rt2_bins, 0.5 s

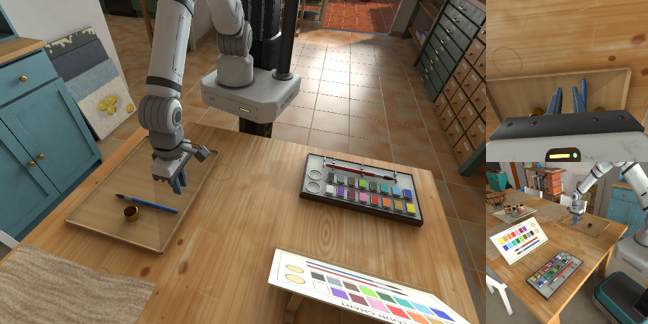R 587 161 70, 0 1 -100, 97 23 0, 18. Camera 866 519 574, -62 -36 -70, -52 86 1

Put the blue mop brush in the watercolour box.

0 171 81 117 128 128 128 214
